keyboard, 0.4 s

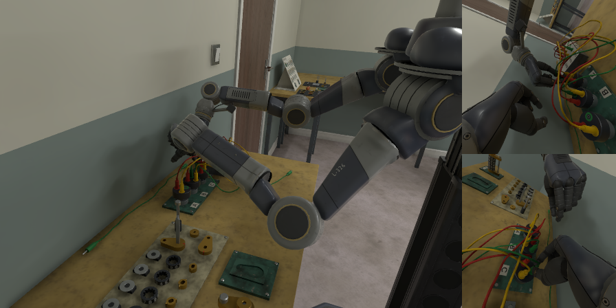R -89 440 937, 7 99 -7, -55 -2 -83, 0, tips 14 38 124, 16 55 125, 7 45 64, -10 42 57, -22 41 52. L -141 375 823, -47 80 37, -18 32 -93, 8, tips 15 -30 124, 15 -63 125, 7 -44 74, -10 -40 66, -22 -39 59. Base. Camera 1333, 2 40 91, 100 -6 0

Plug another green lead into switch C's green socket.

R> d1 f5
